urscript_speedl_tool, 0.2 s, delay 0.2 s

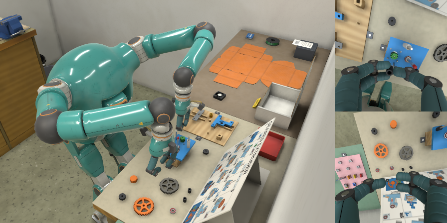R -14 730 606, -1 100 1, 61 0 79, 18, tips 0 -18 129, 12 17 130, -12 17 130. L 62 808 884, 1 100 -1, -28 0 -96, 3, tips 0 11 129, 12 -9 131, -12 -9 131. Base. Camera 1783, 0 64 77, 100 -1 0

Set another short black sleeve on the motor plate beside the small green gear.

speedl(in_tool([0.000, 0.000, 0.000, 0.00, 0.00, 0.00]), a=5) # right
rq_move(219) # right
set_thumb([0.000, 0.000, 0.000]) # right
set_index([0.000, 0.000, 0.000]) # right
set_middle([0.000, 0.000, 0.000]) # right
speedl(in_tool([-0.013, 0.007, 0.010, -0.02, -0.01, 0.00]), a=5) # left
rq_move(254) # left
set_thumb([0.000, 0.005, 0.001]) # left
set_index([0.000, 0.006, -0.006]) # left
set_middle([0.000, 0.000, 0.000]) # left
set_base([0.000, 0.000, 0.00])
